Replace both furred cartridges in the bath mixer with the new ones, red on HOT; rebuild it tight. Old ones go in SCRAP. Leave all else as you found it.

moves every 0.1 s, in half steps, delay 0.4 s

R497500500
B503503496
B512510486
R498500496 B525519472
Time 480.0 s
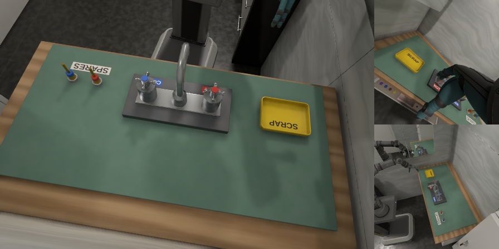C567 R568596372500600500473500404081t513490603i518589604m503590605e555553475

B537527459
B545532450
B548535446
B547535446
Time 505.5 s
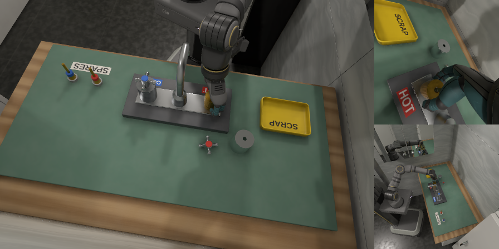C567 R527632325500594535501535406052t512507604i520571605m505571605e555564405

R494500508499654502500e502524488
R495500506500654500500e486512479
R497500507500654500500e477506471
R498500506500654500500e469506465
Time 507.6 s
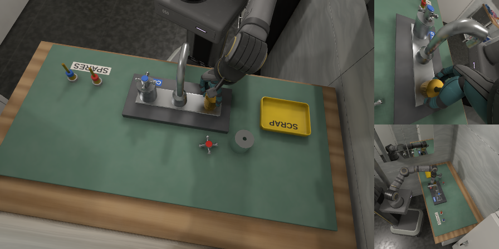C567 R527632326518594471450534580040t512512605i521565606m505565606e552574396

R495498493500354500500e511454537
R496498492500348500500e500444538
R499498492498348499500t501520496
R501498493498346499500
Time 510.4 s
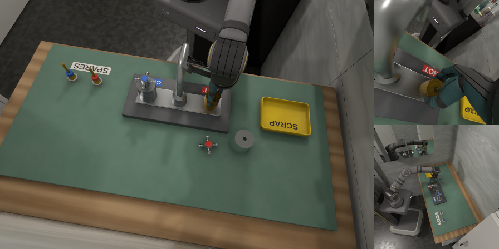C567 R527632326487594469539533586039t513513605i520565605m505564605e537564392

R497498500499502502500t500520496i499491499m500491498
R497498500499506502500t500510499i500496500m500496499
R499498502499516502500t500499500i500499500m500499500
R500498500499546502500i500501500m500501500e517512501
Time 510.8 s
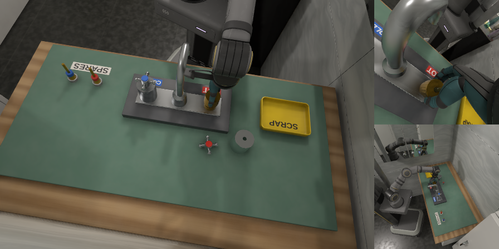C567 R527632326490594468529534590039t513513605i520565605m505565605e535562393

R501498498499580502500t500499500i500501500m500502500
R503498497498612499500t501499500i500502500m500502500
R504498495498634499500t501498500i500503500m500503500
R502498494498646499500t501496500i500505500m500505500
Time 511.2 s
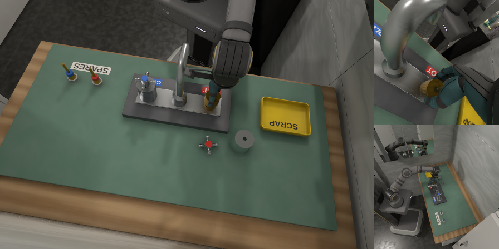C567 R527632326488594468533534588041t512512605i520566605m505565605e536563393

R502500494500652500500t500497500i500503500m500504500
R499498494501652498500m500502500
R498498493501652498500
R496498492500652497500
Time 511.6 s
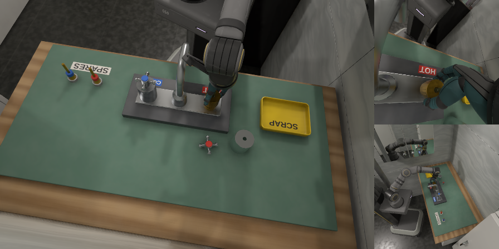C567 R527632326471594481578534552046t513510605i520569605m505568605e538563394

R495498493498652499500
R494498495500654500500
R493498497500652500500
R491498498500652500500
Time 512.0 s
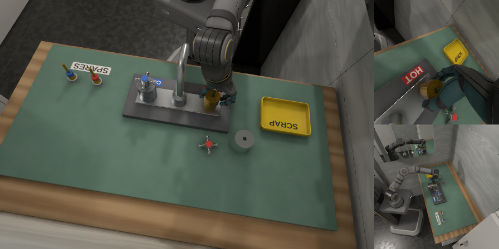C567 R527632326467594509591534475051t513507605i520571605m505571605e542560398

R491498498498652499500
R490498500498654499500
R492498501500654500500
R492498504500654500500
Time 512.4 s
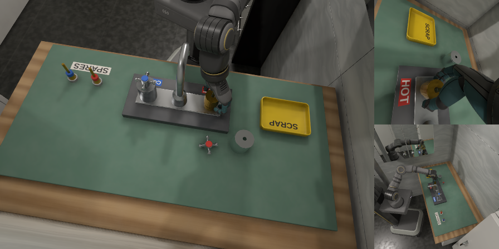C567 R527632325485594532540535415051t513507605i520571605m505571605e550561403

R493500505499652502500
R493500505499652502500e516540493
R495500506500654500500e498524483
R495498506500654500500e485512477
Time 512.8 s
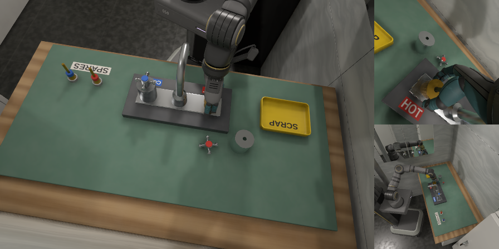C567 R527631326515594532462535415051t513507605i520571605m505571605e559569406

R497500507500654500500e477506471
R498500509500654500500e472508467
R499498507502652501500e465504464
R501498506502642501500e461500466
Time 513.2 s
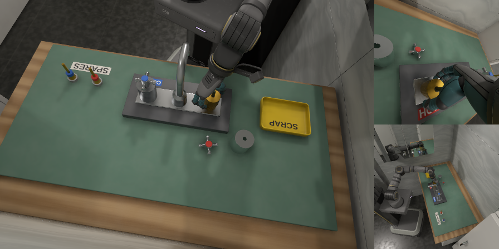C567 R527631326534594506408535483051t513507605i520571605m505571605e560574404

R501498506502624501500e458490469
R500498503500584500500
R499498502500546500500
hold
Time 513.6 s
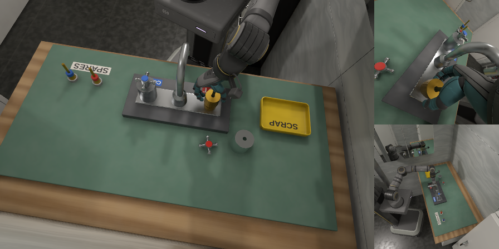C567 R527632326529594481421535551051t513507605i520571605m505571605e555575399

hold
hold
hold
R499500502500496500500t500505500i500494500m501494500
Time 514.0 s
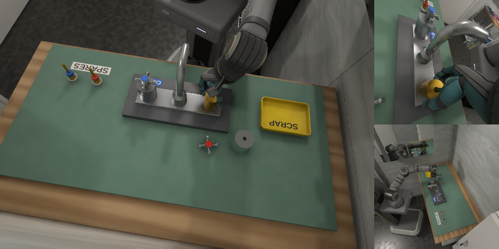C567 R527631326517594471452534581051t513507605i520571605m505571605e551574396

R499500502500494500500t500511500i500489500m501489500
R499500502500492500500t500512500i500489500m500489500
R497500500500486500500t500504500i499499500m500499500
R497500497498458499500t500512498i499496499m500497498
R495500496498424499500t501520496i499492498m500493497
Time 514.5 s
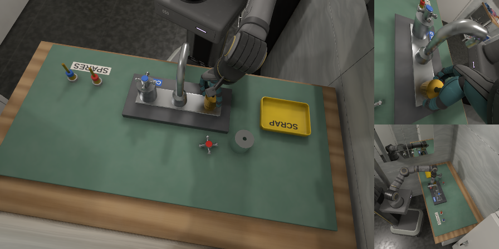C567 R527632326517594471452534581043t513511605i520566605m506566605e552574396

R495498496498388499500t500520496
R495498496500366500500t500521495i499488498m500489497e517462537
R497498495500354500500
R498498493500348500500
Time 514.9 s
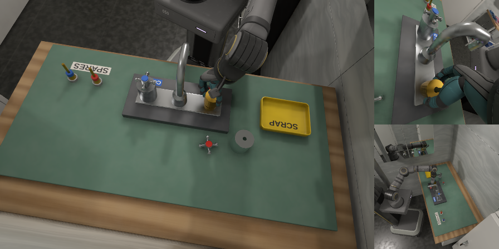C567 R527632326523594475437534570040t514513605i520565605m505566605e553573397

R498498493498346499500
R501498493498346499500
R502498494498346499500
R504498495500346500500
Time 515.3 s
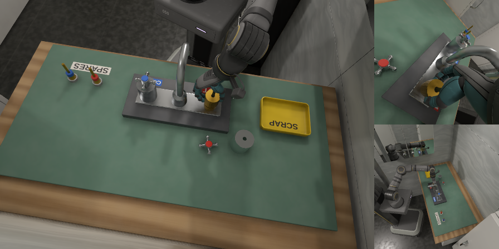C567 R527632326534594498406534506039t514514604i521565605m506566605e555567403

R505498497500346500500
R505498497500348500500e434454493
R506498499501348498500e452476486
R507498501501346498500e468498479
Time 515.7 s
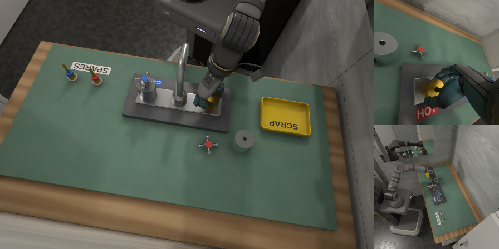C567 R527632325523594525435534432039t513514604i520565605m506566605e550557407

R506498502501346498500e483514473
R505498504501346498500e488524467
R505498504500346500500e493532464
R503498505500346500500e496538463
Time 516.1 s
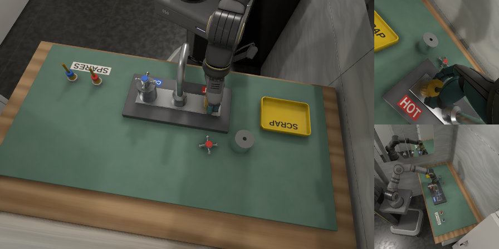C567 R527632325496594534508534406039t513514604i520565605m505566605e541551405

R502498507500346500500e496542463
R501498508500346500500e495542465
R499498507502346501500e497542469
R498498509500346503500e500540472
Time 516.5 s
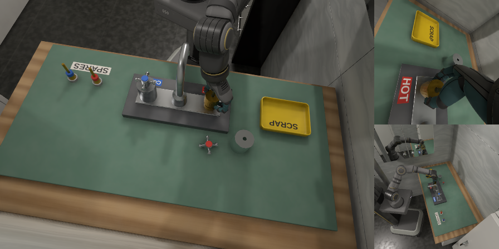C567 R527631326472594519577534446039t512514604i520565605m506566605e540556400

R497498507500346503500e501532477
R497498507500350503500
R495498506500372503500
R496498505500398503500
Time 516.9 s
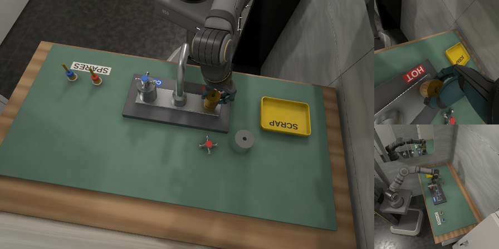C567 R527631326468594491591534523039t513513604i521564605m506565605e539562395

R495498503500420503500e486490501
R496498502499442502500e475478503
R497498500499466502500
R499496502
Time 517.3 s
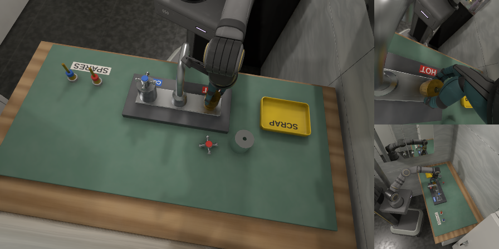C567 R527631326483594471551534579039t514513604i521564605m506565605e539565393

hold
hold
hold
R499498502499506502500t500515498i499493499m500493499
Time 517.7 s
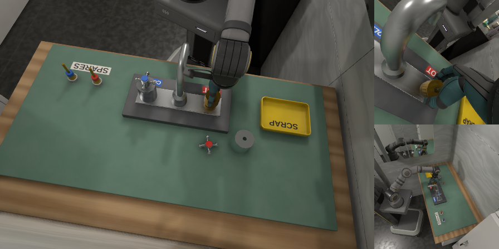C567 R527631326490594468530533590039t514513604i521564605m506565605e536563392

R500498500499516502500t500504500i500498500m500498500
R500498500499546502500t500499500i500501500m500501500e516510503
R501498498499580502500t500499500i500501500m500502500
R503498497499612502500t500499500i500502500m500502500
R504498495499634502500t501498500i500503500m500502500
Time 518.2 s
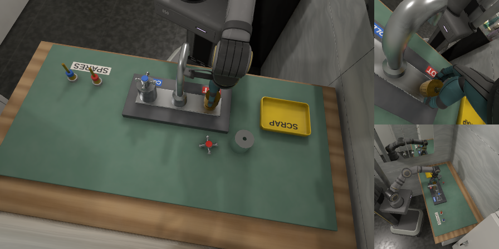C567 R527631326490594469531533589039t514512604i521564605m506565605e536563392

R502498494500646500500t500496500i499505500m500504500
R502498494500652500500
R498498493498652499500t499498500
R498498493498652499500
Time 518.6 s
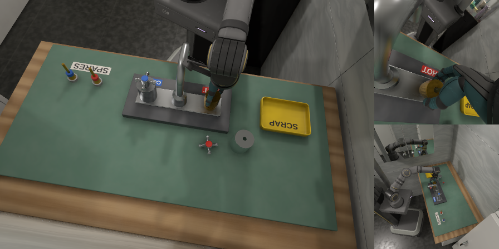C567 R527631326476594476566534567044t513510605i521567605m506567605e538563393

R495498493500652500500t500501500
R495498493500652500500t500501500
R494498495500654500500
R493498497498654499500
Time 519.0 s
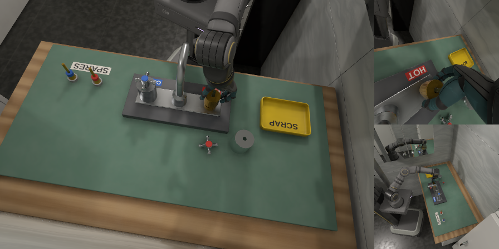C567 R527631326466594502594534495051t513507605i520571605m506571605e541561397

R491498498498654499500
R491498498498652499500
R491498498498652499500
R492498501500652500500
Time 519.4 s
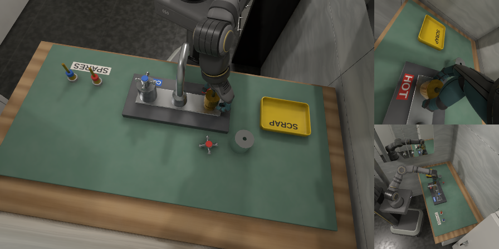C567 R527631326479594528557535426051t513507605i520571605m506571605e548560402

R492498504500652500500
R493500505500652500500
R493500505499654502500e515540491
R495500506500654500500e500524487
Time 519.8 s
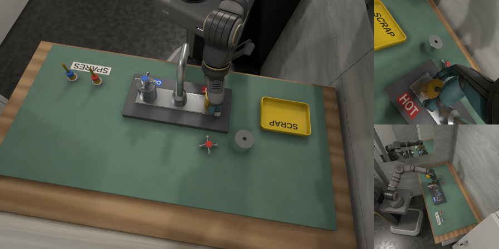C567 R527631325507594534481535408051t513507605i520571605m506571605e557566405

R495498506499654502500e486510479
R497500507500654500500e477506471
R497500507500654500500e471508466
R499500507500652500500e465504464
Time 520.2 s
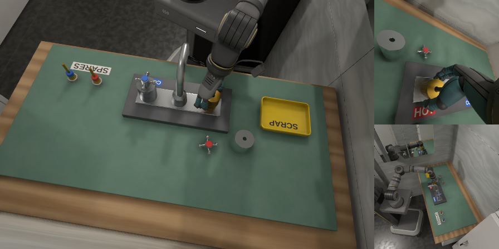C567 R527631326530594517418535455051t513507605i520571605m506571605e561574405

R499498507502642501500e461500466
R501498506502624501500e460490470
R501498506502584501500
R500498503500546500500
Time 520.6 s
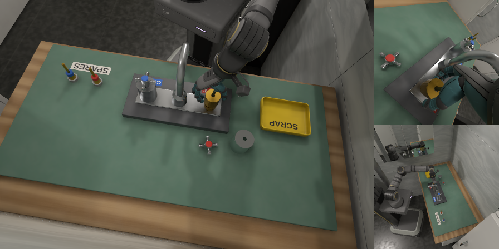C567 R527631326533594488412535533051t513507605i520571605m506571605e557575400

hold
hold
hold
hold
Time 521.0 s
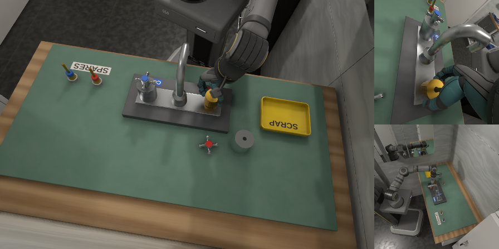C567 R527631326518594471449534579051t513507605i520571605m506571605e552574396

R498500499500496500500t500505500i500494500m499495500
R497500497500494500500t500511500i500489500m499489500
R497500497500492500500t500508500i500492500m500492500
R497500497500486500500i500499500m500499500
R497500497500458500500t501512498i499496499m500496498
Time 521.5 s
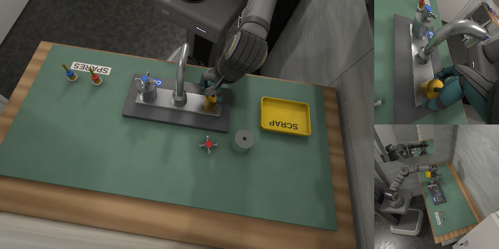C567 R527631326517594470453534581049t513508605i520570605m506570605e552573396

R495500496500424500500t501520496i499492498m500492497
R494500495500390500500t501518496
R494498495500368500500t500520496i499488499m500488498e518464535
R495498493500356500500e512456539
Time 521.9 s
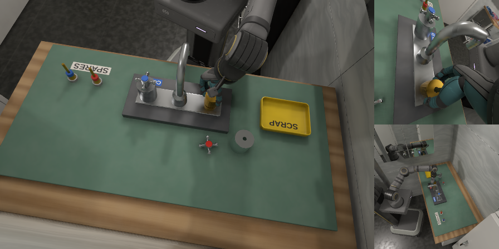C567 R527631326520594472446534577041t513513605i520566605m505566605e552573396

R498498493500352500500e502446538
R499500492499350502500i499489498
R501500493499350502500
R502500494497350500500
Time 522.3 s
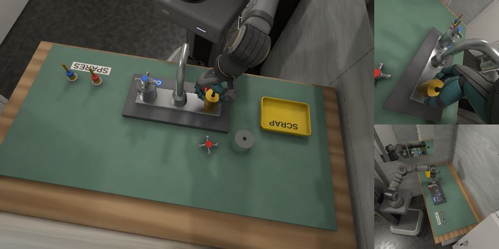C567 R526631326532594491410534526038t513514605i520565605m505566605e555569401

R504500495500350500500
R504500495500350500500
R505500497500348500500
R506498499498348499500e444470490
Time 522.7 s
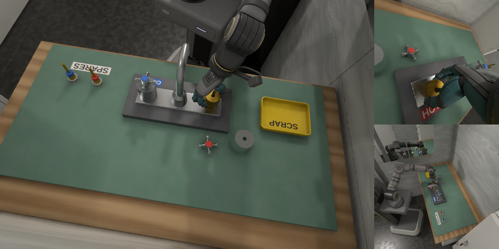C567 R527631325528594518420533450038t513514605i520564605m505565605e553560406

R504498501498350499500e463492483
R506498502498350499500e485514475
R505500504498348499500e488524467
R505500504498348499500e490532461
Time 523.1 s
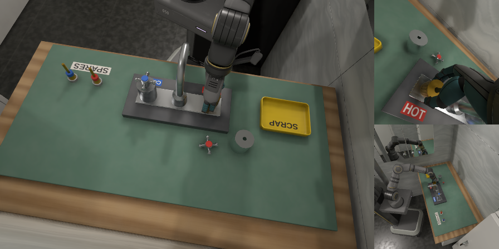C567 R527631325505595532485533407038t513514605i520564605m505565605e542551407

R502500504498348499500e493538458
R501500506498348499500e493542458
R499500507498350499500e492544460
R498500506501362498500
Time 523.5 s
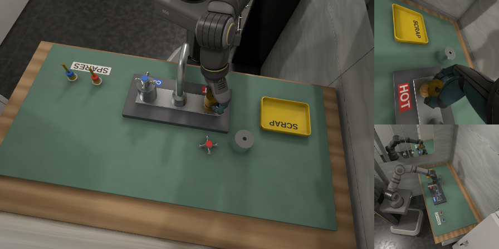C567 R527631325480595525560532426037t513514605i520564605m505565605e540553402

R498498506501378498500e495540468
R497496503501418496500
R496492502501454493500
R497492500
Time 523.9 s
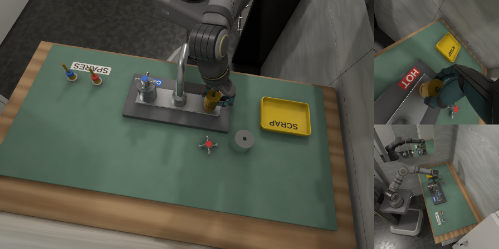C567 R527631326469595501595531495037t513514605i520564605m505565605e539560396

hold
R497496500501500498500
hold
hold
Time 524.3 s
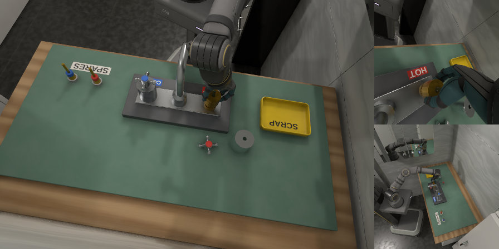C567 R527630326473596491591528530037t513514605i521564605m505565606e538563393

hold
R499480502
R499460502
R500430500500502500500
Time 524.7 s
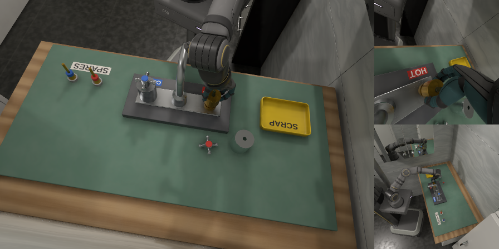C567 R527630326474596491591527530037t513514605i521564605m505565606e537563393

R503412500500508500500
R514412496500534500500t502520495
R528430494500566500500
R543462491500596500500
R553496489500616497500
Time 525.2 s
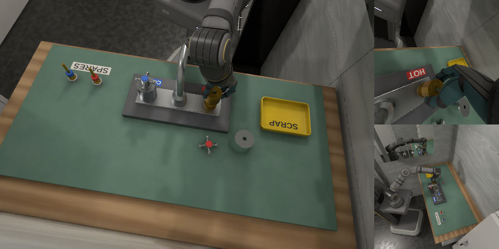C567 R527623326474596492592527529037t513514605i521564605m505565606e536561394

R557528487500626497500
R557548487500630497500
R557564487498630499500
R556572489498630499500
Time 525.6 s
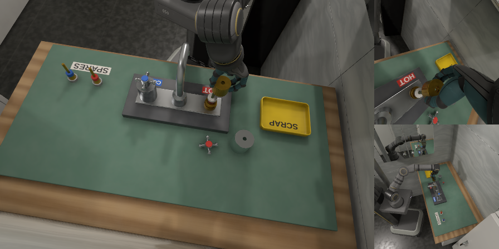C567 R532613325472596502596528494037t513515604i521564605m505565606e540557399

R554580490498630499500
R553582489498628499500
R547584489497616500500
R540580492497598500500
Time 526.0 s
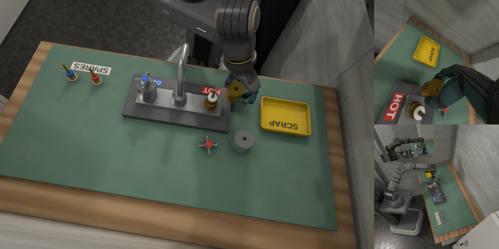C567 R542621323481596519568527432037t513515604i521564605m505565606e551558406

R527564496497568500500
R515544497498540499500
R506528499
R503520500498506499500
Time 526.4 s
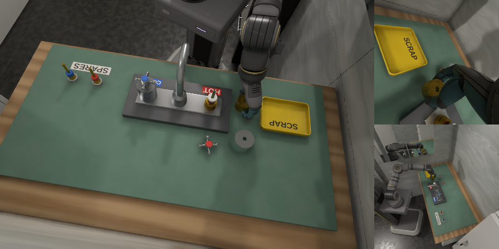C567 R551635322498596527508527404037t513515604i521564605m505565606e563569410

hold
hold
R497500500
hold
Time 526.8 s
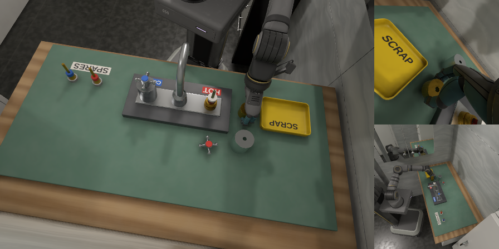C567 R555643321504597526486526405037t513515604i521564605m505565606e565575410

hold
Rt501510498i499495499m500494498
Rt500501500i500499500m500499500
Rt500499500i500501500m500501500
R497494500t500499500i500502500m500502500
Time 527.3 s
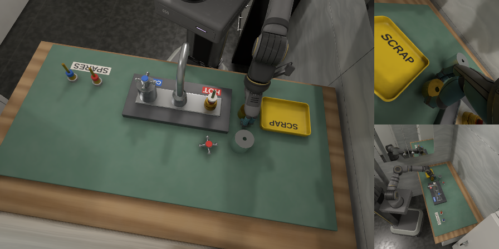C567 R555644321504597525485526404038t513514604i520564605m505565605e566575410

R497468500t500499500i500502500m500502500
R494438501t500498500i500503500m500503500
R478410505494504501500t500494500i500505500m500505500
R454400509489508501500t500495500m500504500
R425400516481514505500t500497500e500456538
R401406520475518505500i499501500e500458544
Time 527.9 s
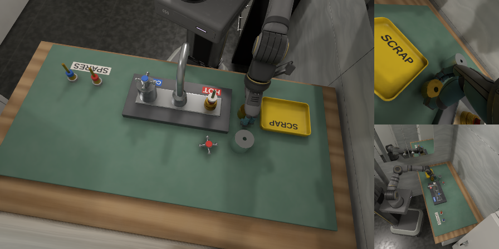C567 R554640321504597525485525404043t513511604i521567605m505568606e565573411

R393420521474520507500
R394436519474520507500
R412470516478516508500
R433502513482512506500
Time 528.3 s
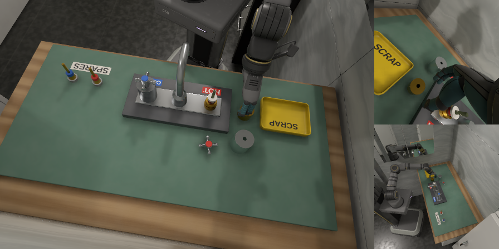C567 R545624323504599516479516404051t513507604i520571605m505571606e565566417

R457538509
R478560505
R489564501499502502500
R494554501
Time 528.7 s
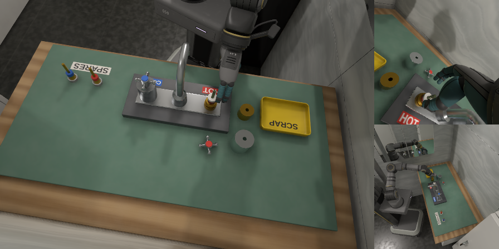C567 R530617325501600502469502405052t513507604i520571605m505571606e565561422

R497538500e506514492
R497528500e505512494
R497516500
hold
